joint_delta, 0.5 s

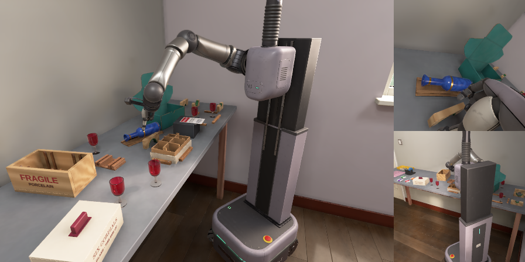R joints 114 11 29 74 109 85 -12, 549 -212 125, 20 -18 -96, -50 -87 6, 36, tips 13 5 105, 13 72 105, 5 37 62, -8 34 55. Torso joints 766. Base. Camera 886 632 468, -54 -75 -39, -81 59 0

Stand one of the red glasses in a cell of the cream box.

R493529435488297300443499t500501500i500501500m500500501r500500500 B500500500
